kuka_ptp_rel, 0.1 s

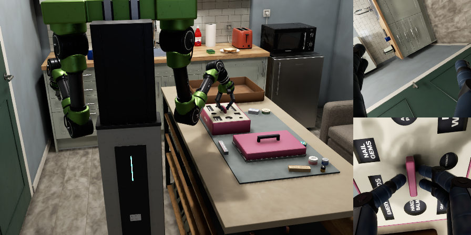R joints 37 6 117 -27 -96 -140, 394 -513 109, 0 5 -100, -5 100 5, 18, tips 0 -18 145, 12 17 147, -12 17 147. L joints 26 -3 142 0 -109 -48, 499 351 247, 89 -10 -45, -36 45 -82, 126, tips 0 75 145, 12 -74 147, -12 -74 147. Torso joints 688. Base. Camera -1467 -47 827, 92 -10 -38, -11 -99 -2

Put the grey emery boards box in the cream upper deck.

R: PTP_REL {A1 0.82, A2 -1.01, A3 3.03, A4 0.25, A5 -1.49, A6 -1.52}
R: GRIP(29.9)
R: SET_thumb({thumb_x 0.0, thumb_y -1.5, thumb_z -0.4})
R: SET_index({index_x 0.0, index_y 1.2, index_z 0.0})
R: SET_middle({middle_x 0.0, middle_y 1.3, middle_z 0.0})
